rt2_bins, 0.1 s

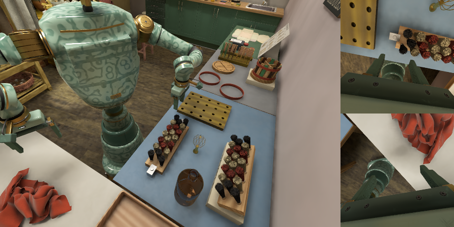R 313 -341 206, 1 0 -100, 0 -100 0, 110. L 390 245 178, 1 1 -100, 44 -90 0, 61. Base. Camera 827 -158 710, -54 44 -72, 57 82 6

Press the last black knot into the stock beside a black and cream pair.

0 128 128 128 128 128 128 0 121 139 137 128 128 129 50 128 128 128
